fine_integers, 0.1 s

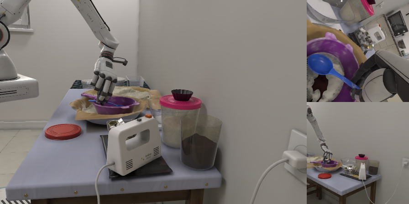R 406 -232 92, -34 16 -93, -39 -92 -2, 10, tips 21 48 177, 34 79 178, 9 81 178, -14 61 80, -31 59 73. Camera -296 -1159 395, 73 63 -26, 66 -75 5
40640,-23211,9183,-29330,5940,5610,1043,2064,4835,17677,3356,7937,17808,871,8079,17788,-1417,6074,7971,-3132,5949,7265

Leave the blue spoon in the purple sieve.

40707,-23226,9019,-29321,5951,5756,878,2064,4735,17677,3356,8036,17808,771,8079,17788,-1466,6046,7905,-3077,5940,7266
